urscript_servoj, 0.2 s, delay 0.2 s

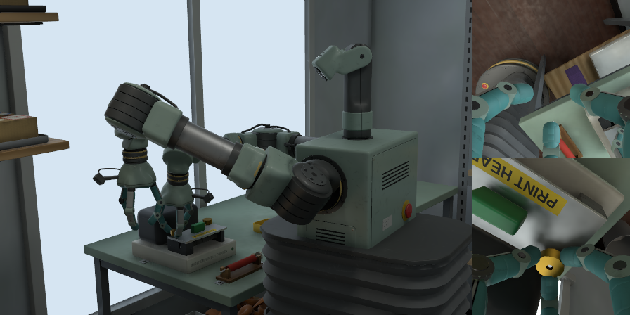R joints 89 6 -87 78 -142 115 129, 572 9 103, 19 -9 -98, 11 99 -7, 23, tips 0 -20 146, 16 9 145, -18 8 146. L joints -53 146 52 98 -86 86 19, 506 213 196, 0 0 -100, 99 -10 0, 42, tips 0 29 147, 25 -14 147, -25 -14 147. Torso joints 304. Base. Camera -576 1279 658, 58 -79 -20, -81 -59 -3
servoj([1.5583, 0.1040, -1.5218, 1.3570, -2.4753, 2.0096, 2.2429]) # right
rq_move(214) # right
set_thumb([0.000, -0.020, 0.146]) # right
set_index([0.016, 0.009, 0.145]) # right
set_middle([-0.018, 0.008, 0.146]) # right
servoj([-0.9254, 2.5489, 0.9048, 1.7128, -1.5041, 1.4982, 0.3257]) # left
rq_move(180) # left
set_thumb([0.000, 0.029, 0.147]) # left
set_index([0.025, -0.014, 0.147]) # left
set_middle([-0.025, -0.014, 0.147]) # left
set_torso([0.304])
set_base([0.000, 0.000, 0.0000])

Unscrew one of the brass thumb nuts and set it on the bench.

servoj([1.6640, 0.1010, -1.6918, 1.3540, -2.2395, 1.8236, 1.2561]) # right
rq_move(241) # right
set_thumb([0.000, -0.012, 0.143]) # right
set_index([0.008, 0.004, 0.141]) # right
set_middle([-0.007, 0.006, 0.142]) # right
